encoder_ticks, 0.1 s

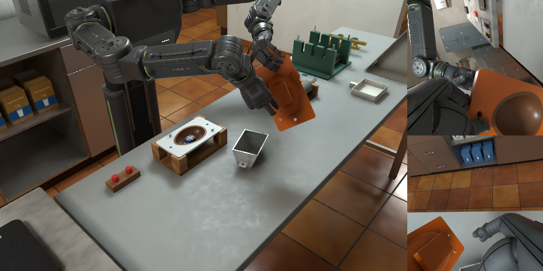R joints 89 14 -76 50 104 -74 64, 636 18 273, -43 72 -55, 78 -2 -63, 81, tips 13 -9 104, 20 83 106, 5 87 106, -8 34 55, -18 33 50. L joints 95 62 -97 123 30 -29 0, 571 139 291, 88 5 -48, -13 98 -15, 0, tips 18 -35 104, 18 -47 106, 7 -43 105, -8 -38 100, -22 -39 91. Torso joints 759. Base. Camera 1179 -634 761, -63 50 -59, 65 76 -4
3064,2210,1179,2621,3236,1210,2774,81,13,-9,104,20,83,106,5,87,106,-8,34,55,-18,33,50,3131,2753,942,3451,2388,1722,2052,0,18,-35,104,18,-47,106,7,-43,105,-8,-38,100,-22,-39,91,759,0,0,2048

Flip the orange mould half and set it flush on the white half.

3086,2168,1152,2539,3260,1207,2833,81,13,-9,104,20,87,105,5,87,106,-8,34,55,-18,33,49,2990,2750,1056,3468,2195,1749,2192,0,15,-78,71,15,-16,86,4,-33,98,-9,-36,98,-22,-40,91,760,0,0,2048
